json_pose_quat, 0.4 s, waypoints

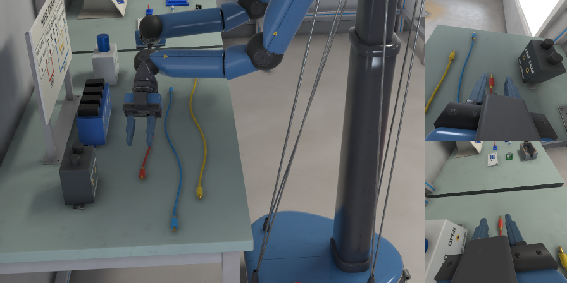R 538 -346 89, 10 -80 -59, -99 -13 0, 40. L 541 275 90, 11 80 -59, 99 -13 0, 40. Base. Camera 404 1661 914, -3 -86 -52, -100 5 -2
{"right": {"position": [0.538, -0.346, 0.089], "rotation": [0.300, 0.671, -0.587, 0.339], "gripper": 0.040}, "left": {"position": [0.541, 0.275, 0.090], "rotation": [0.298, -0.671, -0.587, -0.342], "gripper": 0.040}, "base": [0.000, 0.000, 0.000]}

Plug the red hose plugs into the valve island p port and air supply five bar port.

{"right": {"position": [0.537, -0.364, 0.021], "rotation": [0.324, 0.627, -0.633, 0.318]}, "left": {"position": [0.539, 0.294, 0.021], "rotation": [0.320, -0.632, -0.627, -0.323]}}
